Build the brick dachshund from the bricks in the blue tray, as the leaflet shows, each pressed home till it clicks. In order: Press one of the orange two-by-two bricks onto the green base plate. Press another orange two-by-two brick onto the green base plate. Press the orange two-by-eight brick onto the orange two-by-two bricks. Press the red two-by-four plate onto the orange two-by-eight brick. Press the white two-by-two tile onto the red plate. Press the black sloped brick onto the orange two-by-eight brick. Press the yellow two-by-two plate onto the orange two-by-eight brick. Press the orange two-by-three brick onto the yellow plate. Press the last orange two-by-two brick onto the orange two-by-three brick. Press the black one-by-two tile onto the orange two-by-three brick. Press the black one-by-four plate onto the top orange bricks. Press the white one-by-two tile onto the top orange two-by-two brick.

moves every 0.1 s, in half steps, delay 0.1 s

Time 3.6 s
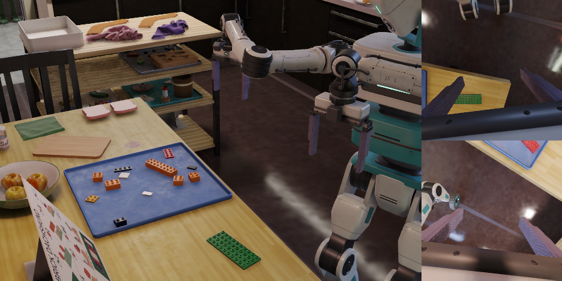C528 R510684683500600500427500568128e527628611 L574671532500600500574500432128e642614502

hold
B500500498
B500500493
B500500485
B500500477
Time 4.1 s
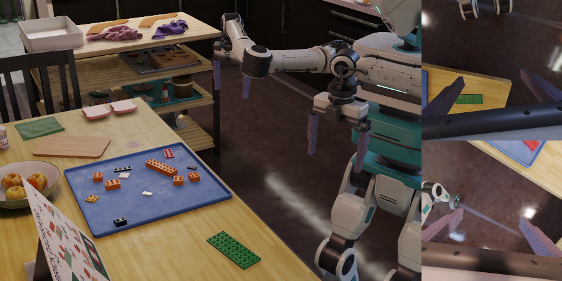C528 R511684686500600500428500570128e527628614 L572671534500600500572500431128e639614502

R501500502 B500500470
L498500501 B500500463
B500500456
R500500503 B500500450
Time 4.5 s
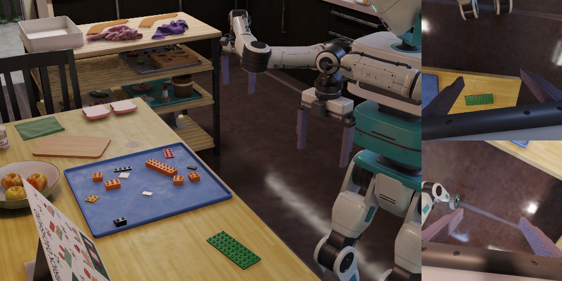C528 R519684699500600500435500576128e527628623 L565671541500600500565500424128e631614503

B500500444
B500500439
B500500434
B500500430
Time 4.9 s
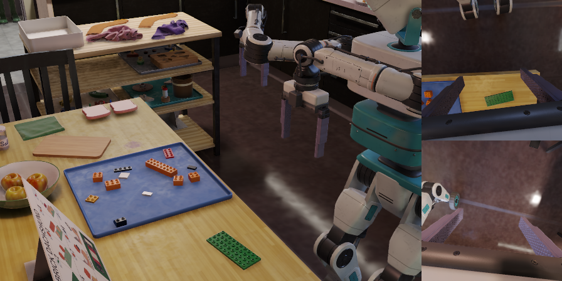C528 R536684721500600500449500586128e531628644 L554671557500600500551500414128e613614508

B500500426
L500500503 B500500423
R501500502 B500500421
B500500419
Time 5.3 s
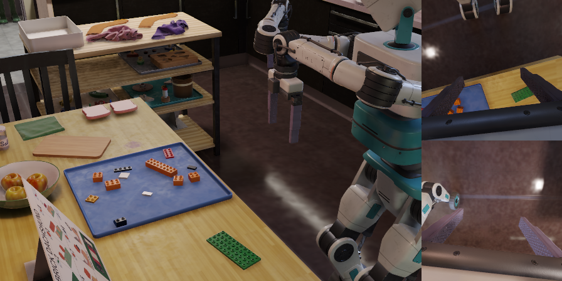C528 R564684744500600500470500595128e541628669 L544671581500600500530500405128e590614519

B500500418
B500500418
B500500418
B500500419
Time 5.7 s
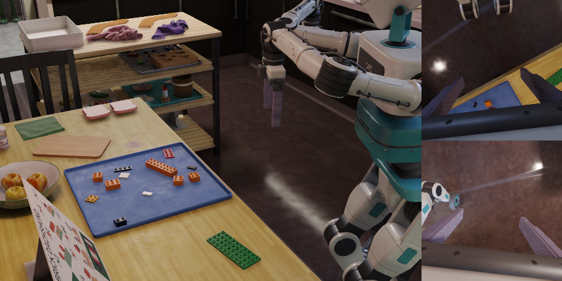C528 R600684761500600500495500600128e559628695 L539671608500600500505500400128e569614537

B500500421
B500500423
B500500426
B500500430
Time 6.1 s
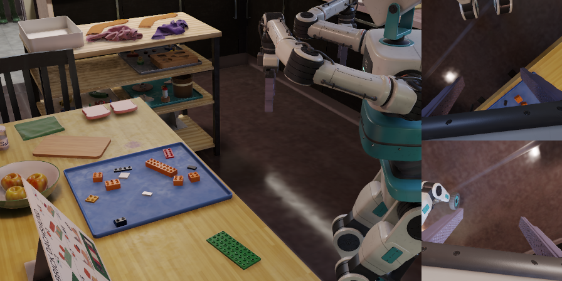C528 R641684769500600500522500598128e587628718 L542671638500600500478500402128e550614564

B500500435
R499500498 L499500498 B500500439
B500500444
B500500450
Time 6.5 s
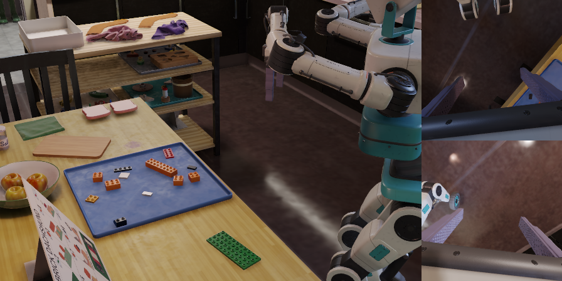C528 R668684768500600500538500592128e604628726 L548671656500600500462500407128e544614579

B500500457
B500500464
R498500501 L499500498 B500500471
B500500478
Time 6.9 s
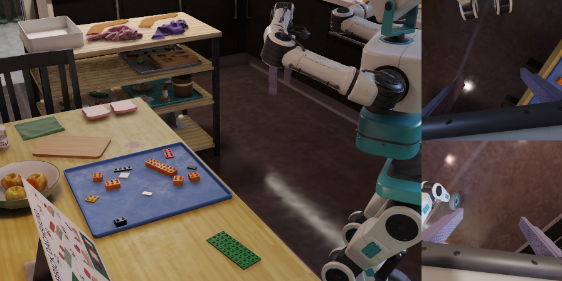C528 R687684764500600500550500587128e619628731 L554671668500600500451500413128e541614594

R497500500 B500500485
R497500500 L499500498 B500500492
B503500498
B511500500
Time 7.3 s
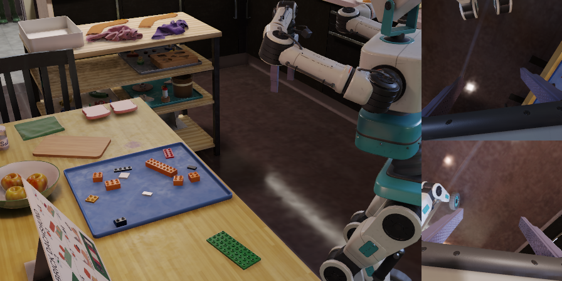C528 R693684763500600500553500585128e625628732 L556671671500600500447500415128e540614599

B523500500
B534500500
B544500499
B552500499
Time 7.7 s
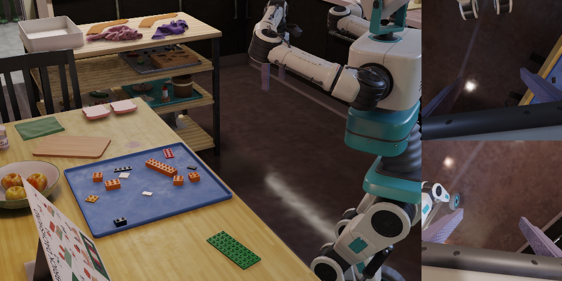C528 R683684769500600500553500585128e617628737 L547671677500600500447500415128e532614603

B558500499
B562500499
L500500500 B564500499
B565500499
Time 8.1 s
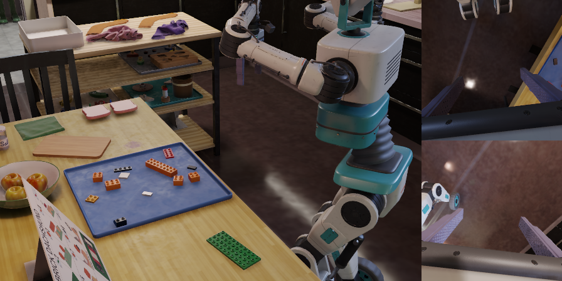C528 R662684782500600500553500585128e597628750 L525671691500600500447500415128e511614617

B564500500
B560500500
B554500499
B547500499
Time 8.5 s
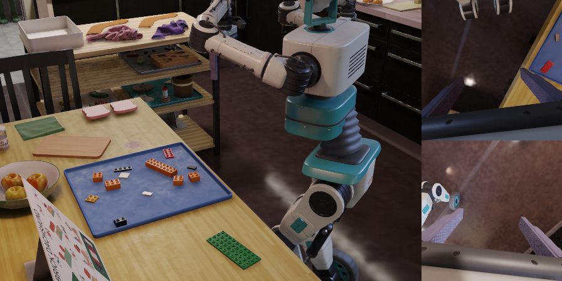C528 R638684797500600500553500585128e573628765 L501671706500600500447500415128e487614632

B539500499
B529500500
B518500500
hold
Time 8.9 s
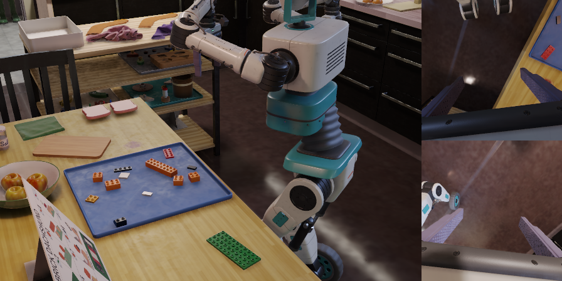C528 R624684806500600500553500585128e557628775 L487671715500600500447500415128e471614642

B503500506
B507500518
B513500532
R493500501 B519501544
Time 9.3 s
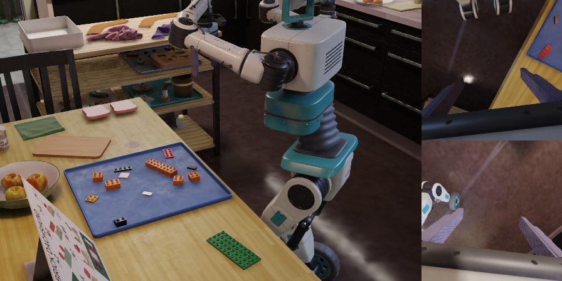C528 R615684809500600500549500587128e548628776 L483671712500600500451500413128e469614638

B524501553
R497498500 L497500497 B527501561
B529502568
B531502573
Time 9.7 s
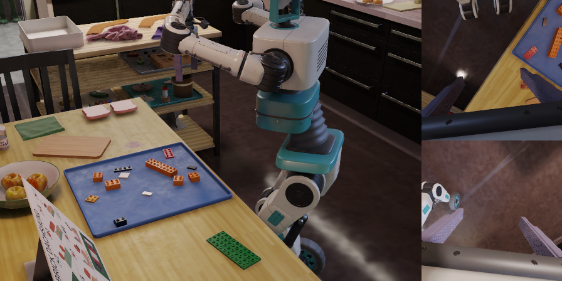C528 R581684817500600500535500594128e526628774 L466671700500600500465500406128e465614628

R499500498 B532502575
B532502575
R500500500 B531502572
B528502567
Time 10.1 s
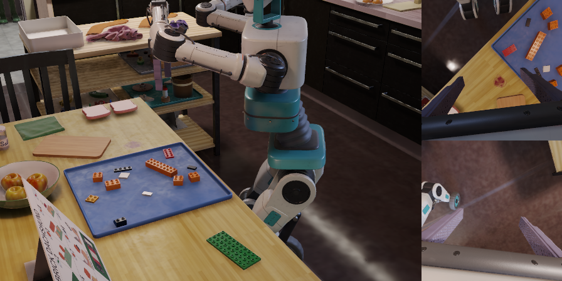C528 R531684819500600500513500599128e487628765 L446671679500600500488500401128e462614608

B525502560
B521501551
R503500500 B517501540
B512500528
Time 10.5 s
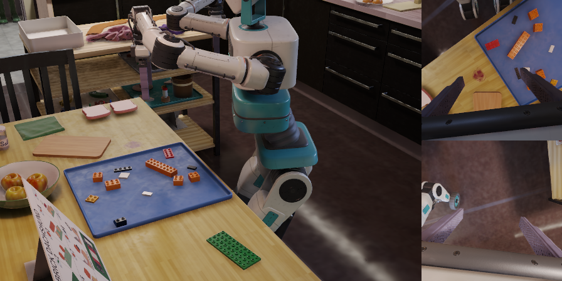C528 R491684812500600500494500600128e454628748 L434671658500600500506500400128e463614590

R504500502 L501500502 B507500515
L501500504
hold
hold
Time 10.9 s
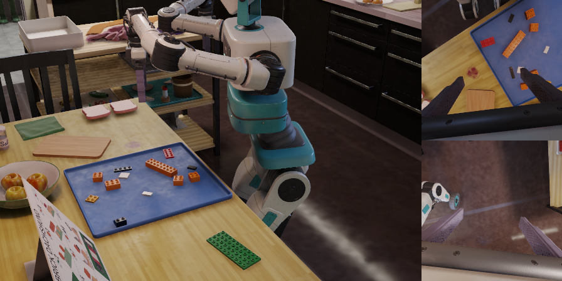C528 R486684811500600500491500600128e451628746 L432671656500600500509500400128e463614588

R500500500
hold
hold
L495506494500500500460
L486516486500500500460
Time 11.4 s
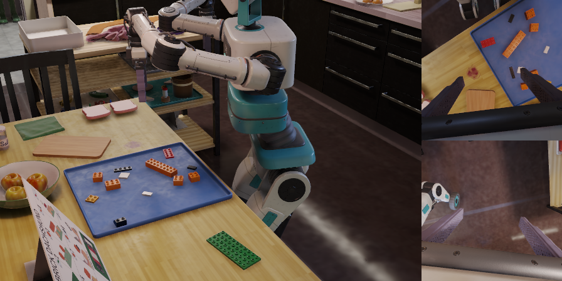C528 R487684811500600500491500600128e451628746 L432671656500600500509500400128e463614588

L471532472500500500460
L461544460
L452554452500498500500
L447560446500496500460
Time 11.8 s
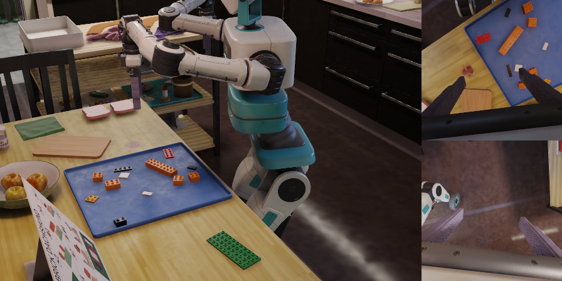C528 R486684811500600500491500600128e451628746 L427678650500600500509500400111e462618584

L445562444500498500460
L444562443501498502476
L444562443
L444562445498498501500e501528492
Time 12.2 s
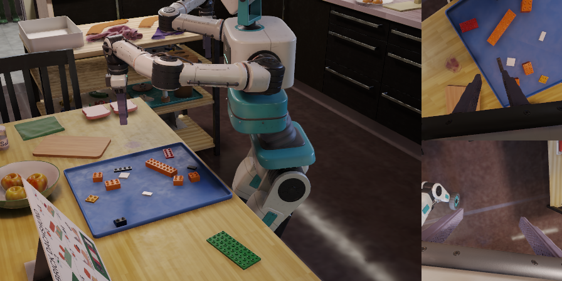C528 R486684811500600500491500600128e451628746 L415691638501600500511500401047e462626579

L444562445498498501500e499528498
L445562444498498501500e498532501
L447566446498498501500e498536507
L450570450e494534515
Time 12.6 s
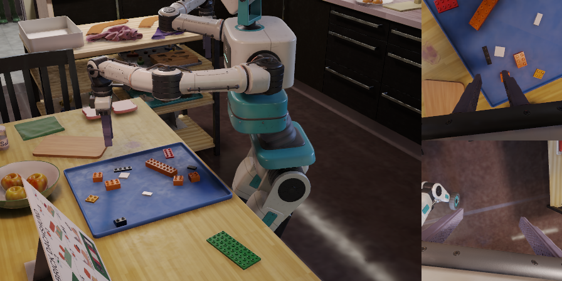C528 R486684811500600500491500600128e451628746 L403705625501600500512500401047e461633579

L461570462500498503500
L473566473
L484550484
L492532494500498500500
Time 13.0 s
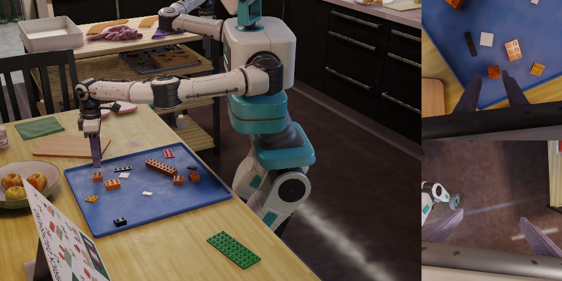C528 R486684811500600500491500600128e451629746 L394720617500600500513500401047e460642583

L497514500
hold
hold
hold
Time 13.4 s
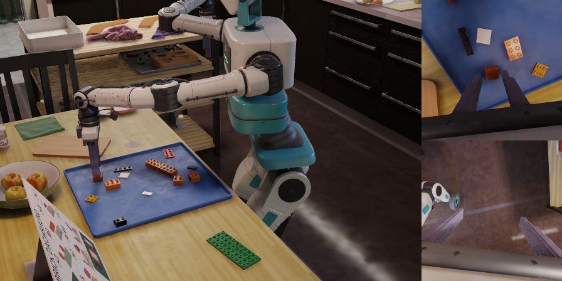C528 R486684811500600500491500600128e451629746 L393725616500600500514500401047e460644584

L500506500
L502516499
L502526499
L500532500
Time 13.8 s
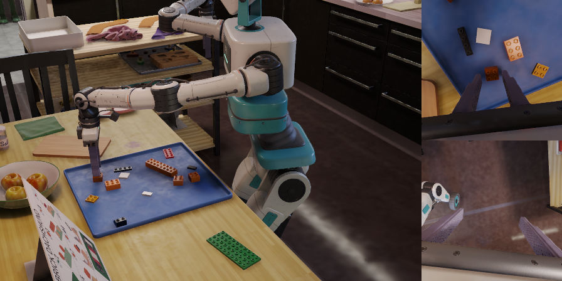C528 R486684811500600500491500600128e451629746 L393727616500600500514500401047e460646584

L500526500
L500516500
L500508500
hold
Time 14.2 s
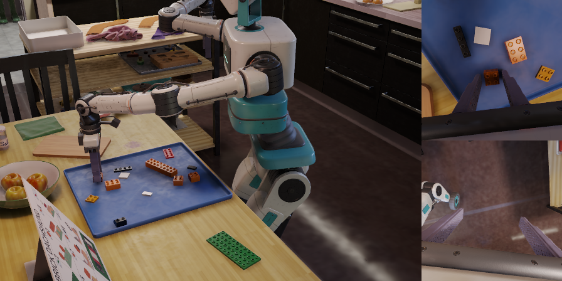C528 R486684811500600500491500600128e451629746 L393731615500600500514500401047e460648585

hold
L500500500500502500460
L499500498500502500460
L499500498500500500460
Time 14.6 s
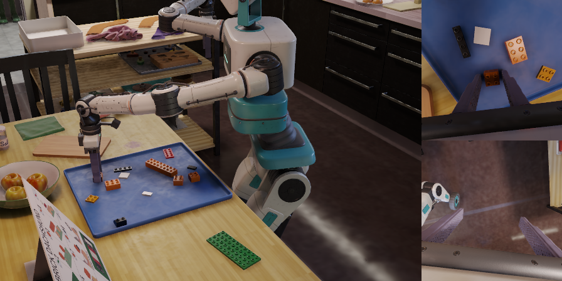C528 R486684811500600500491500600128e451629746 L393732616500600500513500401047e460648585

L500500500
hold
L500500500500500500469
L500498500
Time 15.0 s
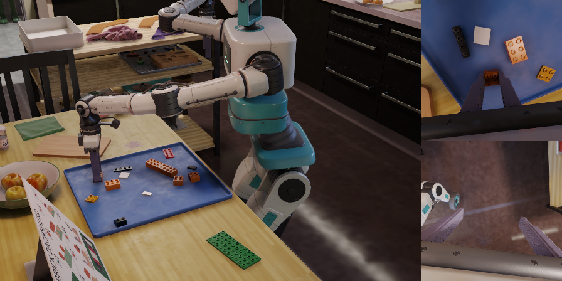C528 R486684811500600500491500600128e451629746 L393732616500600500514500401030e460648586

L500488500
L502472499
L509450492
L520436483e510458455
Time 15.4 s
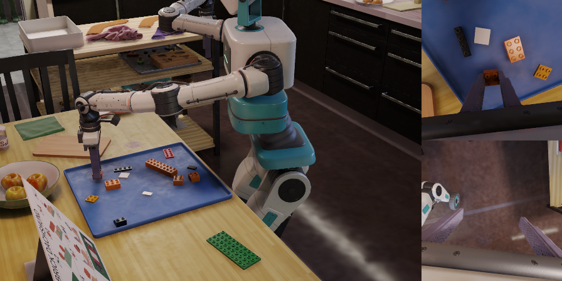C528 R486684811500600500491500600128e451629746 L394726615500600500514500401030e461645582

L542444463500504500500
L566466442500510500500
L577486433502514499500
L581494432500518497500
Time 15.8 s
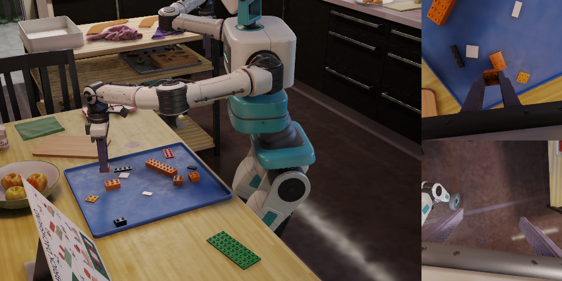C528 R486684811500600500491500600128e451628746 L404717606498600500509500400030e466639568

L581500432500520497500
L580502430500522497500e565492422
L580502430500522497500e570492428
L580502430499522498500e575496434
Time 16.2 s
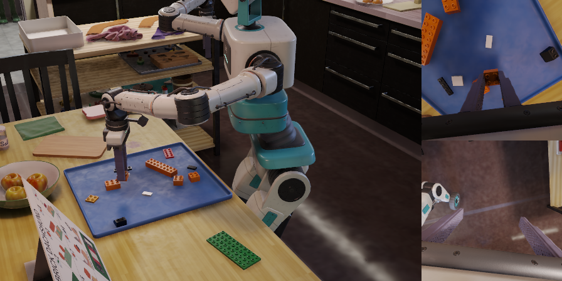C528 R486684811500600500491500600128e451628746 L422717591499600500493500400030e480638548

L580502430499522498500e579498439
L580502430500522497500e584500445
L580502430500522497500e590500451
L580500430499522498500e592500457
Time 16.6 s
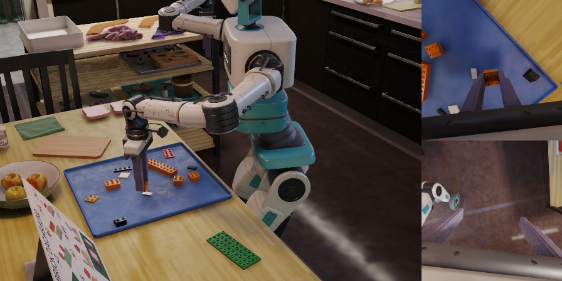C528 R486684811500600500491500600128e451628746 L442717574500600500475500403030e504637532

L578500432499522498500e598502465
L578502432499522498500e599504472
L578502432499522498500e604502481
L578500432500522500500
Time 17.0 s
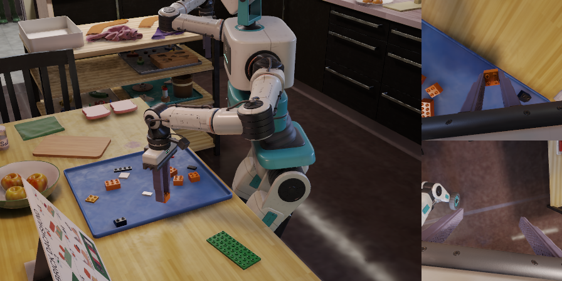C528 R486684811500600500491500600128e451628746 L457718561499600500461500408030e520637527

L580500430500522500500
L580502430499522498500
L578502432499522498500
L578500432500522497500e595508520
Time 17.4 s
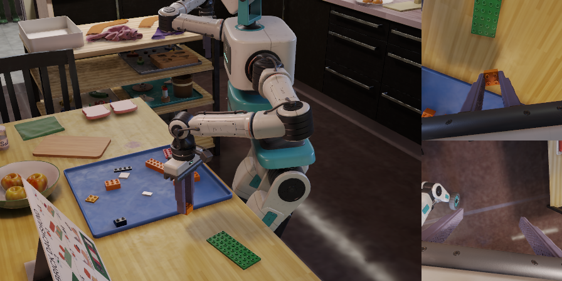C528 R487684811500600500491500600128e451628746 L475718546499600500446500416030e544638526

L578500432500522497500e590512524
L577502430500522500500
L580502430499522498500
L578502432499522498500
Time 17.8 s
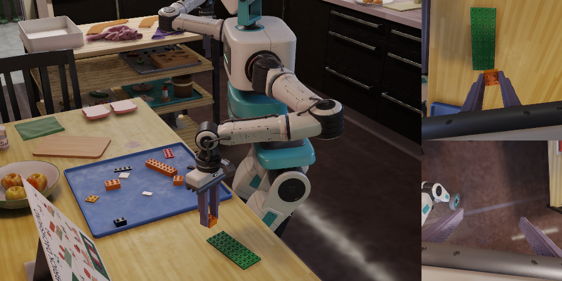C528 R486684811500600500491500600128e451628746 L495718529500600501431500428030e569639533

L578506432499520498500
L575514434498516501500e554500533
L563532445498510501500e536506524
L546546459e515506511
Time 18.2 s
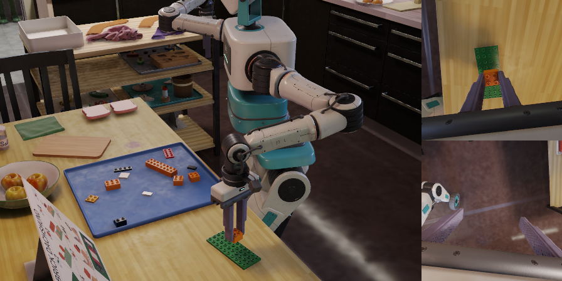C528 R486684811500600500491500600128e451628746 L509720516499600501423500436030e578639539

L525544477499502498500e501504502
L508532494
L500516500
hold
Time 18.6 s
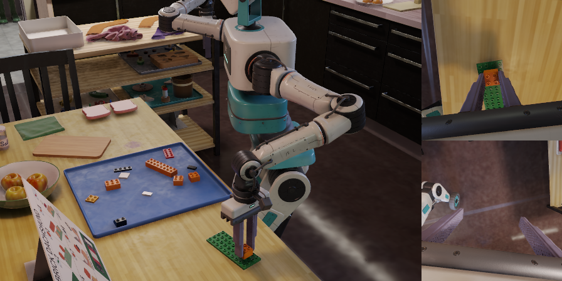C528 R486684811500600500491500600128e451628746 L514729512500600500422500437030e580640540

hold
hold
L500502503
L500506503
L501510502
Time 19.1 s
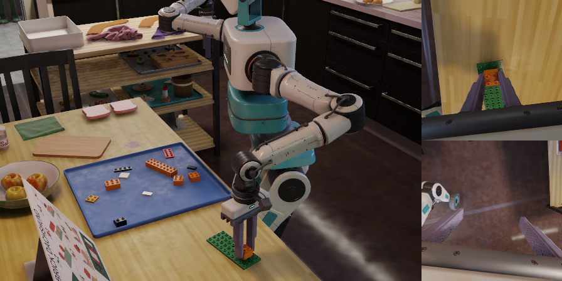C528 R486684811500600500491500600128e451628746 L514729512500600500423500437030e580640540

L501512502
L500516500
L500518500
L500520500
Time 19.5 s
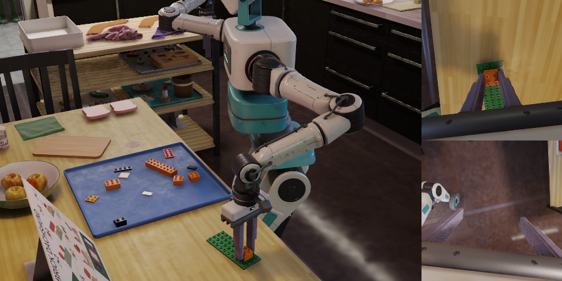C528 R487684811500600500491500600128e451628746 L514731512500600500423500437030e580640539

hold
hold
L501508502
L501502502500500500516
L500500500
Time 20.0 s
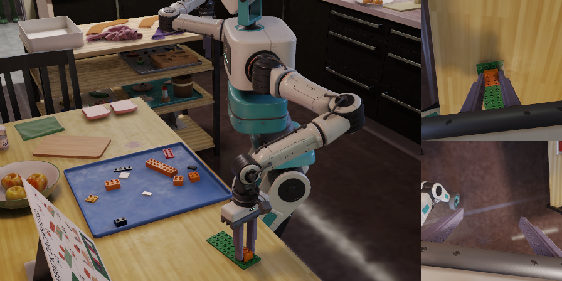C528 R487684811500600500491500600128e451628746 L514732512500600500423500437030e579640539

hold
hold
hold
hold
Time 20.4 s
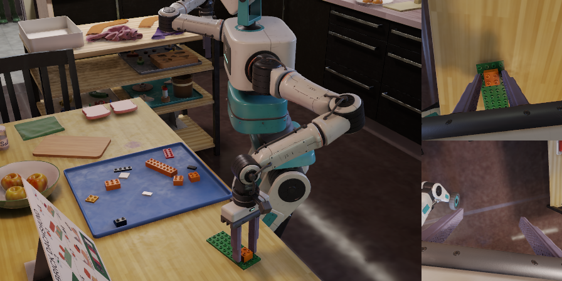C528 R486684811500600500491500600128e451628746 L514732512500600500423500437046e580640540

L501498502
L501486502
L497472500
L483454504e500504500
L465440511
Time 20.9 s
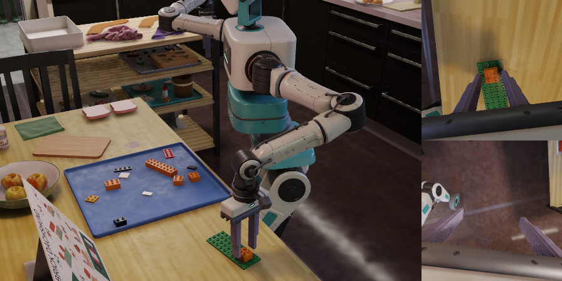C528 R486684811500600500491500600128e451628746 L513725513500600500423500437046e580639540

L436450523500504500500
L414470538502506499497
L407486551502508499500
L411494562500508500500
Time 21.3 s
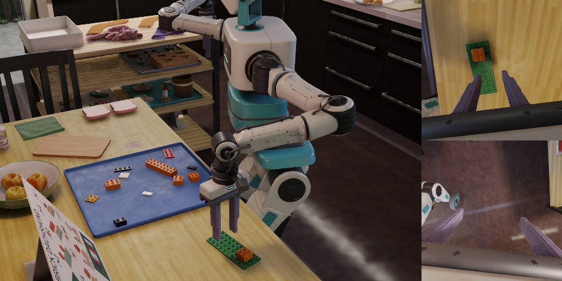C528 R486684811500600500491500600128e451628746 L496718520501600500420501440046e568639533

L421498574500508503500
L430498582501510502500
L441498588501510502500
L452498595501508502500
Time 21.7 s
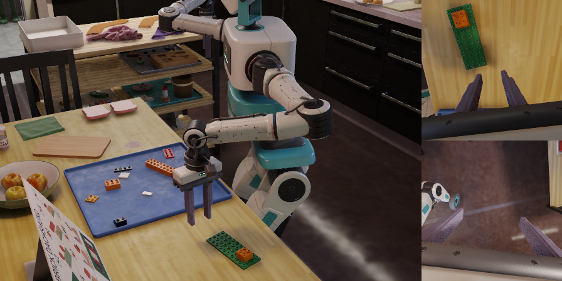C528 R487684811500600500491500600128e451628746 L481717535500600500417500445043e557638529

L463498602500508500500
L472498604500508500500
L479498606501510502500
L486498605501510502500
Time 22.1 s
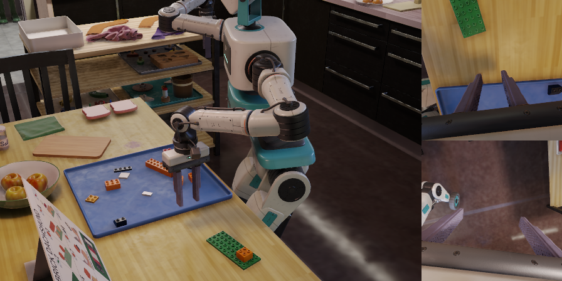C528 R486684811500600500491500600128e451628746 L474717558500600499413500450043e542638526

L493498607502508499500
Re501500502 L499498608502508499500e414494507
L505498608503508500500
L507500609501508502500
